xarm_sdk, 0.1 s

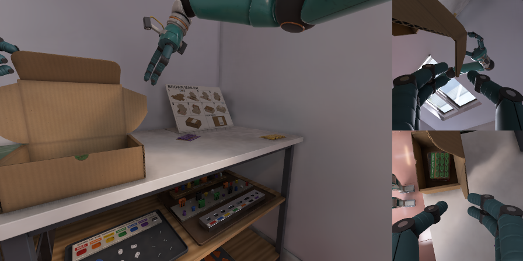R 658 -169 1018, 7 46 -89, 100 -6 4, 30, tips 0 -24 145, 12 23 147, -12 23 147. L 632 115 1035, -8 -99 -10, 66 -12 74, 28, tips 0 23 146, 12 -22 147, -12 -23 147. Base. Camera 176 -45 953, 86 -47 -18, -48 -88 0
right.set_servo_cartesian([657.8, -169.3, 1017.7, 177.1, -27.4, 88.0])
right.set_gripper_position(200)
right.move_thumb(0.0, -24.0, 145.3)
right.move_index(11.5, 22.8, 146.7)
right.move_middle(-11.5, 22.8, 146.9)
left.set_servo_cartesian([631.9, 114.7, 1034.7, 97.3, 41.5, 0.3])
left.set_gripper_position(191)
left.move_thumb(0.0, 23.0, 145.7)
left.move_index(11.5, -22.3, 146.9)
left.move_middle(-11.5, -22.6, 146.9)
base.move(0.0, 0.0, 0.0)

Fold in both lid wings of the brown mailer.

right.set_servo_cartesian([657.7, -169.1, 1017.7, 177.1, -27.4, 88.0])
right.set_gripper_position(202)
right.move_thumb(0.0, -24.4, 144.8)
right.move_index(11.5, 22.8, 147.0)
right.move_middle(-11.5, 23.3, 147.1)
left.set_servo_cartesian([633.6, 142.6, 1036.5, 103.7, 25.7, 2.8])
left.set_gripper_position(203)
left.move_thumb(0.0, 23.7, 145.8)
left.move_index(11.5, -22.3, 146.8)
left.move_middle(-11.5, -23.2, 146.9)
base.move(0.1, -0.1, 0.0)
